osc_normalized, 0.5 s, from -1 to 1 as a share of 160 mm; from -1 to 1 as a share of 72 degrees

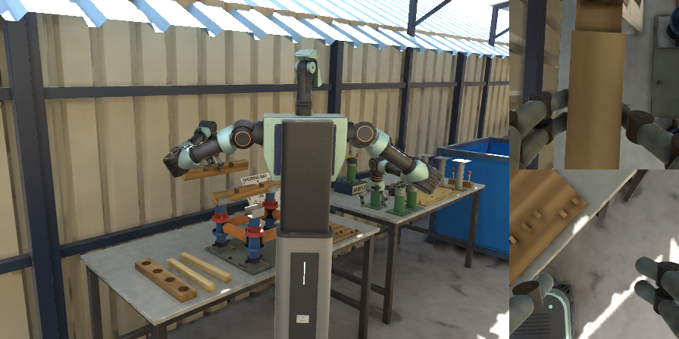R 421 -387 197, 29 0 -96, 0 -100 0, 73, tips 0 -46 145, 12 45 147, -12 45 147. L 501 401 359, 36 -12 -92, -72 -67 -20, 34, tips 0 26 144, 12 -25 146, -12 -25 146. Base. Camera -1622 150 827, 98 2 -22, 3 -100 1

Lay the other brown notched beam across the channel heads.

[-0.001, 0.002, 0.000, 0.000, 0.000, 0.000, -0.16, 0.000, 0.000, 0.000, 0.000, 0.000, 0.000, 0.000, 0.000, 0.000, -0.001, 0.001, 0.005, 0.000, 0.000, 0.000, 0.70, 0.000, 0.000, 0.000, 0.000, 0.000, 0.000, 0.000, 0.000, 0.000, -0.263, -0.300, 0.001]
